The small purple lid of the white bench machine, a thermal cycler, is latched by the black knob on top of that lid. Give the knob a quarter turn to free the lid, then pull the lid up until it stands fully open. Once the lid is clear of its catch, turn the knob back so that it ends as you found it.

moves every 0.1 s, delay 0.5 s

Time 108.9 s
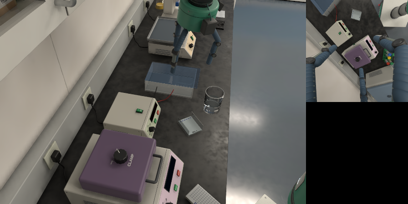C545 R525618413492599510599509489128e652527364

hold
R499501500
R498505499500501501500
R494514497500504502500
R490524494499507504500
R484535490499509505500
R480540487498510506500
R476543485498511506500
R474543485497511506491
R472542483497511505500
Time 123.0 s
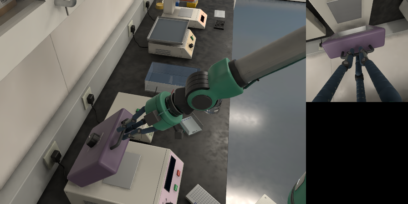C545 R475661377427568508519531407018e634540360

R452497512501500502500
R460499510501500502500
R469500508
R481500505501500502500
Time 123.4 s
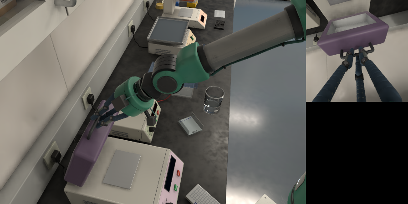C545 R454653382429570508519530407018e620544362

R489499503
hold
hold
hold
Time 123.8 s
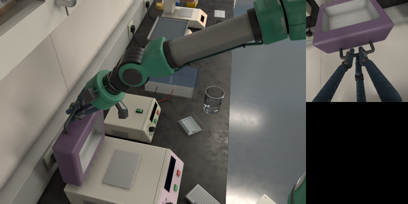C545 R435652386430570509519530407018e605552365

R497498501500500501512
hold
hold
hold
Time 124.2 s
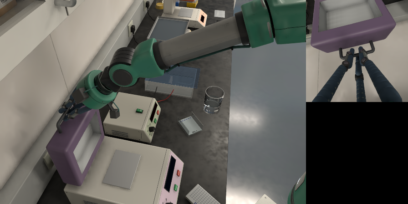C545 R430653387429570509518531407018e601554365

hold
R500499500
R501497499
R504495499
R511490498500500500503
R520482497
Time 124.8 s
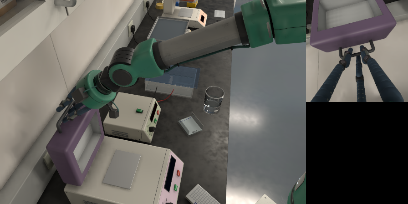C545 R429653388429570509518531407030e600554365

R526476496501500500540
R528473496500500500540
R527474496500500499540
R526475497500500499540
R522479497500500499540
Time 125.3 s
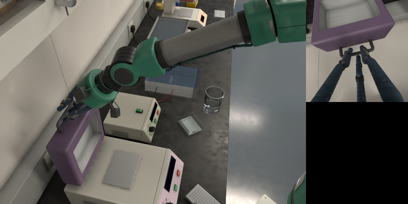C545 R431651387429569509518531407030e603553365

R514487498500500499540
R507494499500500499540
R502498499500500500540
R500499500500500500540
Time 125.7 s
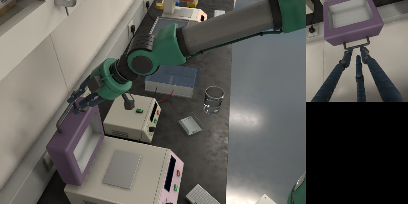C545 R443639386428569510518531407030e616545363

R500499501500499500525
hold
hold
hold
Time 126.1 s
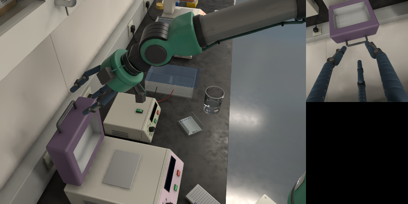C545 R450633385429569510518531407080e623541362

hold
R500500500
hold
hold
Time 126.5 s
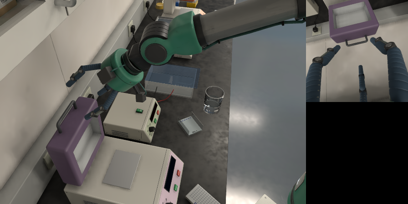C545 R450633385428569509518531407110e623541362

hold
hold
hold
hold
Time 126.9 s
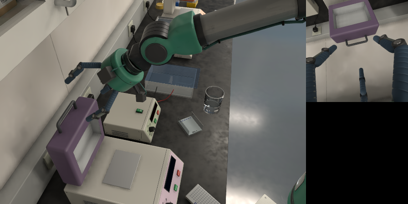C545 R450633385428569509518531407128e623541363

hold
hold
hold
hold
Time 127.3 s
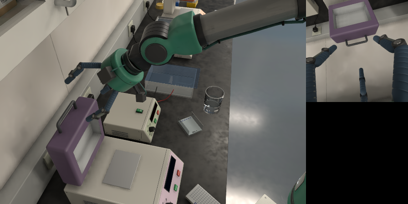C545 R450633385428569509518531407128e623541362

hold
hold
hold
hold
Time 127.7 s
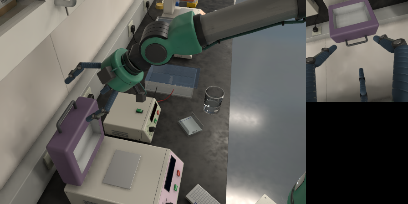C545 R450633385428569509518531407128e623541362

done
